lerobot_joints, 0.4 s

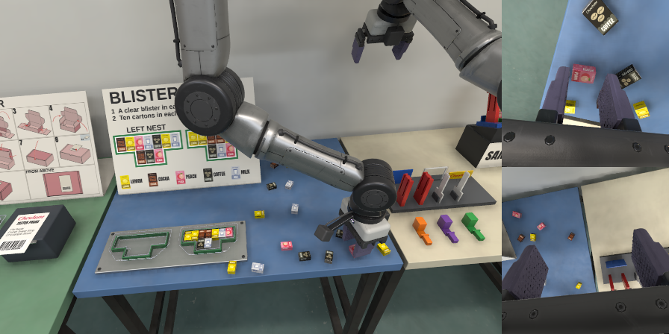R joints -24 3 -23 138 -15 -94 17, 269 -135 324, 37 0 -93, 0 -100 0, 94. L joints -3 9 -105 76 -6 -68 29, -81 -14 35, 0 0 -100, 98 20 0, 35. Torso joints 671. Base. Camera -456 207 576, 78 0 -63, -6 -100 -6
{"right_j1.pos": -23.9, "right_j2.pos": 2.7, "right_j3.pos": -23.2, "right_j4.pos": 138.2, "right_j5.pos": -14.8, "right_j6.pos": -94.0, "right_j7.pos": 17.2, "right_grip.pos": 100, "left_j1.pos": -3.5, "left_j2.pos": 9.0, "left_j3.pos": -105.3, "left_j4.pos": 76.2, "left_j5.pos": -6.5, "left_j6.pos": -68.5, "left_j7.pos": 29.3, "left_grip.pos": 37, "t1.pos": 671.4, "forward.pos": 0.0, "left.pos": 0.0, "turn_left.pos": 0.0}

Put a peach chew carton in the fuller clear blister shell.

{"right_j1.pos": -24.0, "right_j2.pos": 2.7, "right_j3.pos": -23.2, "right_j4.pos": 138.2, "right_j5.pos": -14.8, "right_j6.pos": -94.0, "right_j7.pos": 17.2, "right_grip.pos": 100, "left_j1.pos": -4.2, "left_j2.pos": 7.6, "left_j3.pos": -104.7, "left_j4.pos": 71.2, "left_j5.pos": -6.9, "left_j6.pos": -65.1, "left_j7.pos": 30.3, "left_grip.pos": 37, "t1.pos": 671.4, "forward.pos": 0.0, "left.pos": -0.1, "turn_left.pos": 0.0}
